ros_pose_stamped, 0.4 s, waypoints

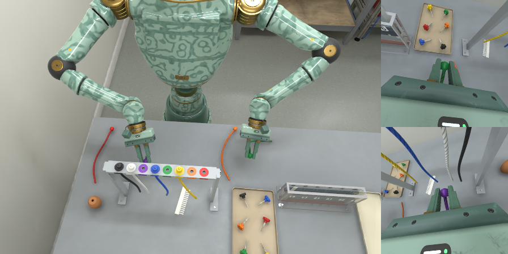R 507 -114 183, 71 25 -66, 20 -97 -15, 18. L 440 302 155, 70 -8 -71, -11 -99 1, 18. Base. Camera 887 95 1109, -51 -4 -86, -7 100 0
right_pose: {position: {x: 0.5066, y: -0.1144, z: 0.1833}, orientation: {x: -0.910, y: -0.061, z: -0.396, w: 0.109}}
right_gripper: {position: 0.0183}
left_pose: {position: {x: 0.4396, y: 0.3024, z: 0.1545}, orientation: {x: 0.922, y: -0.048, z: 0.382, w: 0.026}}
left_gripper: {position: 0.0184}
base: {forward: 0.0000, left: 0.0000, turn_left: 0.000}

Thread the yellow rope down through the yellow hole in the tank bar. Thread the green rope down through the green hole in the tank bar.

right_pose: {position: {x: 0.5003, y: -0.0745, z: 0.2692}, orientation: {x: -0.830, y: -0.177, z: -0.492, w: 0.194}}
right_gripper: {position: 0.0004}
left_pose: {position: {x: 0.4531, y: 0.2512, z: 0.2408}, orientation: {x: 0.887, y: -0.056, z: 0.457, w: 0.041}}
left_gripper: {position: 0.0004}
